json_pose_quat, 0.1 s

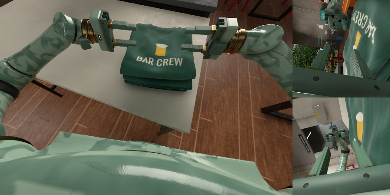R 544 -84 147, 11 99 -11, 0 -12 -99, 48. L 534 102 149, 14 -99 -9, 0 10 -100, 47. Base. Head 8 66. Camera 208 8 373, 40 6 -91, 14 -99 0
{"right": {"position": [0.544, -0.084, 0.147], "rotation": [0.664, -0.746, 0.037, -0.043], "gripper": 0.048}, "left": {"position": [0.534, 0.102, 0.149], "rotation": [0.052, -0.045, 0.738, -0.671], "gripper": 0.047}, "base": [0.000, 0.000, 0.000], "head": [0.141, 1.150]}

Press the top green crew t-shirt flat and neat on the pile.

{"right": {"position": [0.537, -0.084, 0.143], "rotation": [0.665, -0.745, 0.036, -0.042]}, "left": {"position": [0.527, 0.102, 0.144], "rotation": [0.051, -0.044, 0.738, -0.671]}}
